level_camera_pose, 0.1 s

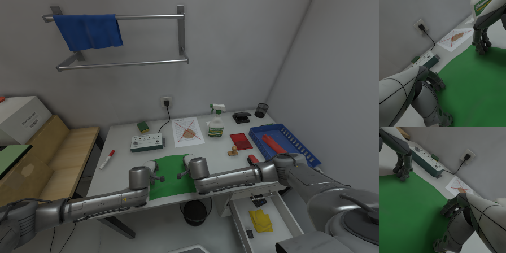R -9 727 410, 0 100 1, -28 -1 96, 63, tips 12 11 134, 25 90 135, 7 90 135, -11 91 132. L -192 726 374, 0 100 0, 9 0 -100, 64, tips 12 -11 134, 25 -90 135, 7 -91 136, -11 -91 131. Base. Head -11 43. Camera 1475, 0 68 73, 100 0 0
R498682353500600501472499596063t500500500i500500500m500500500r500500500 L452681344500600500509500400064t500500500i500500500m500500500r500500500 B500500500 E500500

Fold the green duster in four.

R498682353499600501472499596063 L452682344500600500509500400064
